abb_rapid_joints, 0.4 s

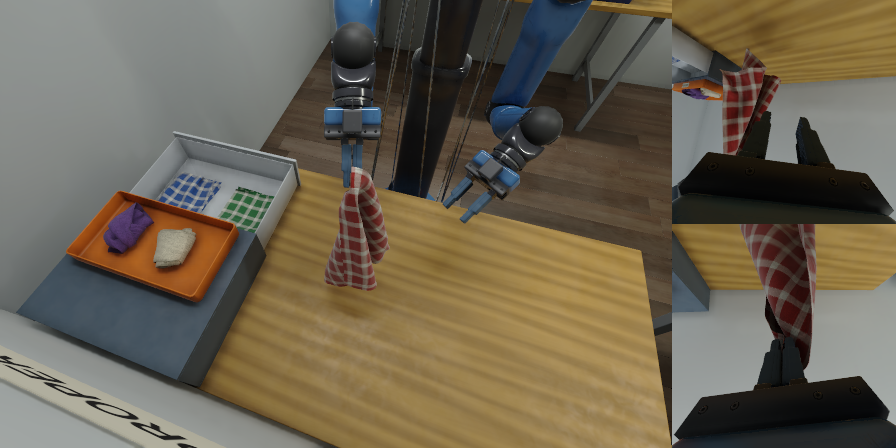R joints -18 23 136 0 -110 0, 548 -65 428, 72 23 -66, -31 95 0, 6. L joints 6 -14 143 32 -81 -29, 452 138 302, 70 -45 -55, 54 84 -1, 37. Torso joints 748. Base. Camera 909 60 885, -49 -22 -84, -35 94 -4
T_ROB_R: MoveAbsJ [-17.6,22.6,136.1,0.4,-109.8,-0.3], vmax, fine, tool0;
T_ROB_R: g_MoveTo 6.2;
T_ROB_L: MoveAbsJ [6.2,-14.0,143.5,32.2,-81.2,-29.1], vmax, fine, tool0;
T_ROB_L: g_MoveTo 36.8;
Set_torso [748.4];
Set_base [0.0,0.0,0.0];

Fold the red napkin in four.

T_ROB_R: MoveAbsJ [-17.7,22.6,136.2,0.4,-109.8,-0.3], vmax, fine, tool0;
T_ROB_R: g_MoveTo 4.9;
T_ROB_L: MoveAbsJ [2.9,-25.4,136.8,38.3,-61.0,-40.9], vmax, fine, tool0;
T_ROB_L: g_MoveTo 33.8;
Set_base [0.1,0.0,0.0];
